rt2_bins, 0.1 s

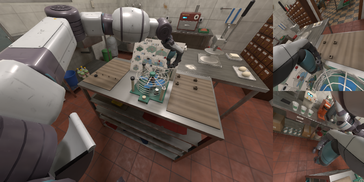R 620 -439 284, 0 0 -100, -100 9 0, 36, tips 21 30 153, 30 86 155, 6 86 155. L 814 297 168, 0 0 -100, -91 42 0, 19, tips 21 -37 153, 30 -76 155, 5 -77 154. Base. Head 45 45. Camera 215 58 496, 50 50 -70, 71 -71 0

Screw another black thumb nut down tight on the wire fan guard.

0 128 128 128 128 128 128 179 128 128 128 128 128 128 128 128 128 127 127 126 128 128 130 245 128 128 128 128 128 128 128 128 128 128 128 128 128 128
